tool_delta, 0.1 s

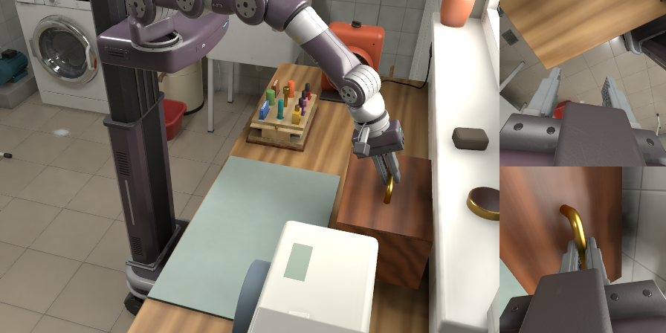R 312 640 834, 41 90 -12, 87 -43 -25, 12. L 129 661 1771, 0 100 -1, -80 -1 -61, 60. Base. Camera 1722, 1 60 80, 100 -1 0

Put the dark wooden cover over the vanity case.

R530521477499500500488 L500500500500500500500 B500500500
